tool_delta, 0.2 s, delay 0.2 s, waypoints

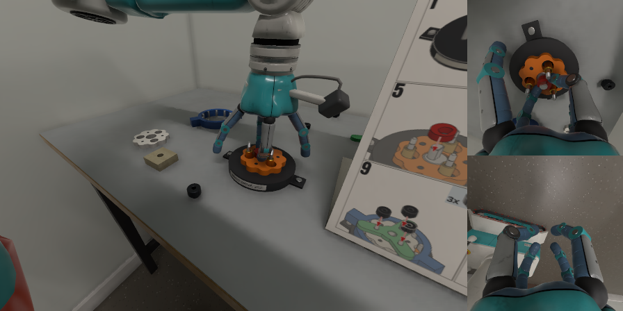R 209 570 -512, -1 100 -1, -87 -1 -49, 30, tips 0 -22 123, 21 0 123, 0 22 123, -21 0 123. L 47 160 249, -1 100 5, -5 5 -100, 18, tips 0 14 123, 76 0 121, 0 -17 124, -76 0 121. Base. Head 34 34. Camera 1021, 0 57 82, 100 0 0

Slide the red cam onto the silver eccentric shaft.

R500500500t500500500i500500500m500500501r500500500 L500499500500500500509t500505500i501500500m500495500r500500500 B500500500 E500500
